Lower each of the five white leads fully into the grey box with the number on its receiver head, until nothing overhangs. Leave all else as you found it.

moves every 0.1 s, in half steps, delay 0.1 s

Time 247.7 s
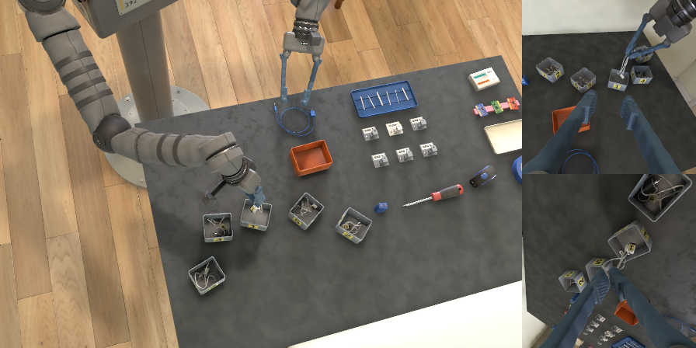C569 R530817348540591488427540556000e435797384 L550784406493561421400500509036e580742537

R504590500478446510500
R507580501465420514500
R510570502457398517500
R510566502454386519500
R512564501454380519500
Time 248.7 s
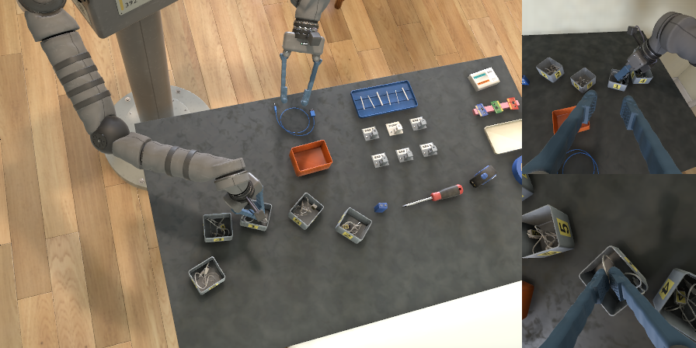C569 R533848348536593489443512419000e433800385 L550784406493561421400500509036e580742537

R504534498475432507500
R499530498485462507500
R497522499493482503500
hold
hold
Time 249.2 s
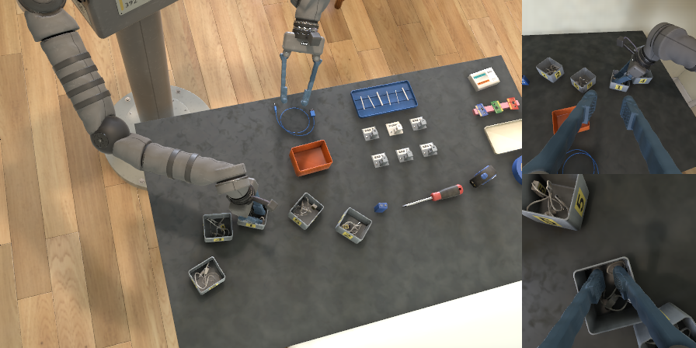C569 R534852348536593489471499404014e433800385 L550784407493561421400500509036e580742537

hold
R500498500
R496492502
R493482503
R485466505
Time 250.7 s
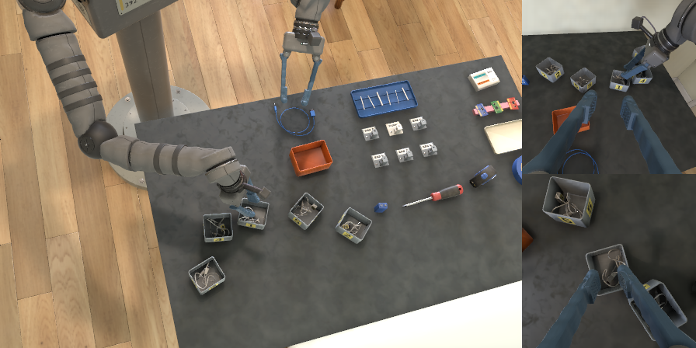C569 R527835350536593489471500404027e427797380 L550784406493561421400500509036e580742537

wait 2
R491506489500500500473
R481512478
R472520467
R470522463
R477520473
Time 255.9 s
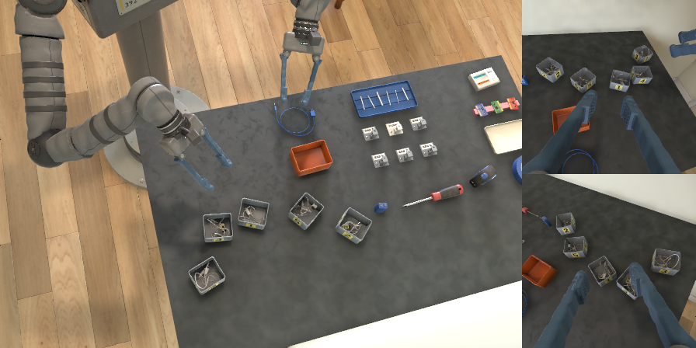C569 R503792356559569459443500418060e398796372 L550784406493561421400500509036e580742537

hold
R500500500
hold
hold
hold
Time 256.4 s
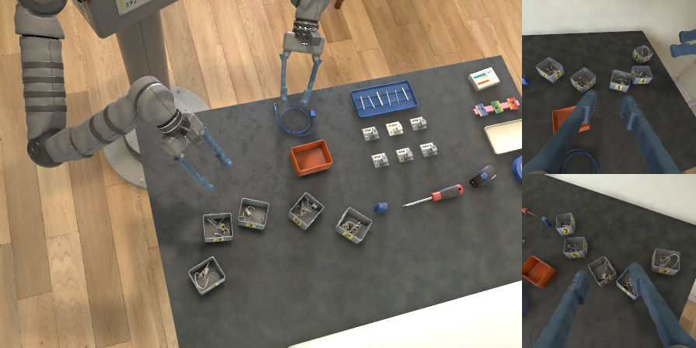C569 R503792357559569459443500418060e398796372 L550784406493561421400500509036e580742537

hold
hold
hold
hold
hold
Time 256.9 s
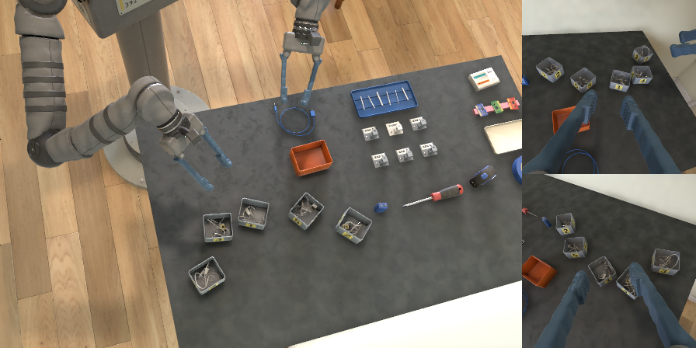C569 R503792357559569459443500418060e398796372 L550784406493561421400500509036e580742537

done
